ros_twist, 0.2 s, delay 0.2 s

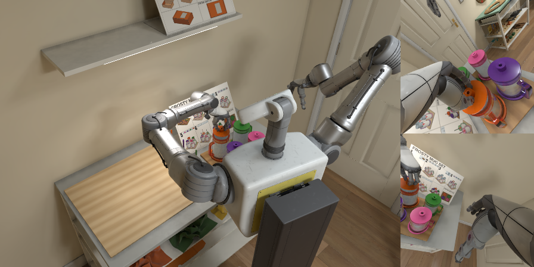R 490 -465 386, 0 0 -100, 100 0 0, 104, tips 9 -10 133, 25 112 135, 7 113 135, -11 113 131. L 637 -145 208, 2 -4 -100, 9 100 -4, 17, tips 16 -34 133, 26 -67 135, 7 -68 135, -11 -46 60. Base. Camera -547 536 1320, 69 -33 -64, -42 -91 1

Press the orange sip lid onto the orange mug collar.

right_twist: {linear: {x: 0.000, y: 0.000, z: 0.000}, angular: {x: 0.00, y: 0.00, z: 0.00}}
right_gripper: {position: 0.104}
right_thumb: {thumb_x: 0.000, thumb_y: 0.000, thumb_z: 0.000}
right_index: {index_x: 0.000, index_y: 0.000, index_z: 0.000}
right_middle: {middle_x: 0.000, middle_y: 0.000, middle_z: 0.000}
right_ring: {ring_x: 0.000, ring_y: 0.000, ring_z: 0.000}
left_twist: {linear: {x: -0.001, y: 0.000, z: -0.055}, angular: {x: 0.00, y: 0.00, z: 0.00}}
left_gripper: {position: 0.002}
left_thumb: {thumb_x: 0.000, thumb_y: 0.000, thumb_z: 0.000}
left_index: {index_x: 0.000, index_y: 0.000, index_z: 0.000}
left_middle: {middle_x: 0.000, middle_y: 0.000, middle_z: 0.000}
left_ring: {ring_x: 0.000, ring_y: 0.000, ring_z: 0.000}
cmd_vel: {linear: {x: 0.000, y: 0.000}, angular: {z: 0.00}}
